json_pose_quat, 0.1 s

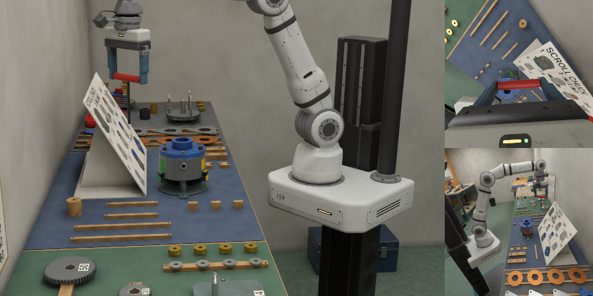R 552 -240 325, 1 -2 -100, 21 -98 2, 89. Base. Camera 1477 1013 611, -68 -67 -29, -71 71 1
{"arm": {"position": [0.552, -0.240, 0.325], "rotation": [0.009, 0.994, 0.105, 0.004], "gripper": 0.089}, "base": [0.000, 0.000, 0.000]}

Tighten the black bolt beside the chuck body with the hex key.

{"arm": {"position": [0.489, -0.240, 0.321], "rotation": [0.005, 0.976, 0.219, 0.001], "gripper": 0.079}}
